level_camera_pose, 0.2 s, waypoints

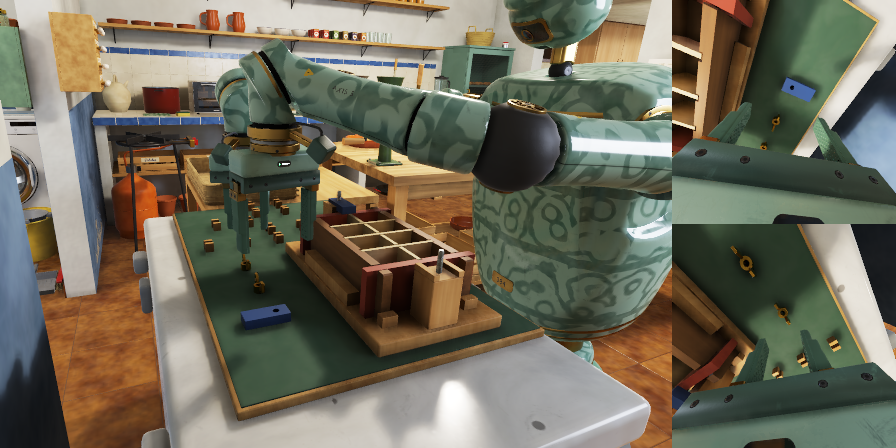R -146 251 738, 1 100 0, -100 1 -3, 46. L -75 216 575, 1 100 1, -82 1 -57, 88. Base. Camera 347, 1 32 95, 100 -4 0
R464563435501600500400501497046 L481554394501600501418501443088 B500500500

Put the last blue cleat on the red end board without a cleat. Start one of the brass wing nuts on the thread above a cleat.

R463567430500600500400500497046 L479564388501600500410501456088
